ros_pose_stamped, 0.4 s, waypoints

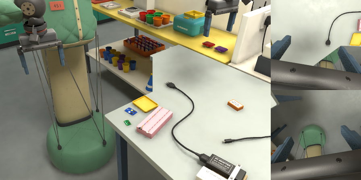R 607 -207 227, 0 0 -100, 0 -100 0, 110. L 762 432 293, 0 0 -100, 0 -100 0, 110. Camera 1412 -287 639, -72 39 -57, 48 88 0
right_pose: {position: {x: 0.6065, y: -0.2074, z: 0.2270}, orientation: {x: 1.000, y: 0.000, z: -0.001, w: 0.001}}
right_gripper: {position: 0.1100}
left_pose: {position: {x: 0.7618, y: 0.4317, z: 0.2933}, orientation: {x: 1.000, y: 0.001, z: -0.001, w: 0.000}}
left_gripper: {position: 0.1100}

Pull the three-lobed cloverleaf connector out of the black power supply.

right_pose: {position: {x: 0.6054, y: -0.2077, z: 0.2271}, orientation: {x: 1.000, y: 0.000, z: -0.001, w: 0.001}}
left_pose: {position: {x: 0.7747, y: 0.4194, z: 0.2864}, orientation: {x: 1.000, y: 0.009, z: -0.001, w: 0.001}}
left_gripper: {position: 0.1030}
